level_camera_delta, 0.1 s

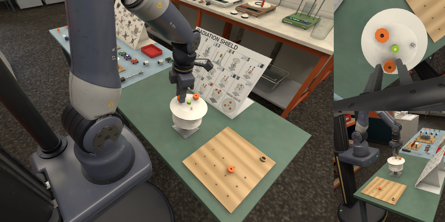R 60 464 523, 0 100 0, 25 0 -97, 31. Base. Camera 644, 1 72 69, 100 -2 0

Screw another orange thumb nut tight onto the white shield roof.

R501500500500500500483 B500500500
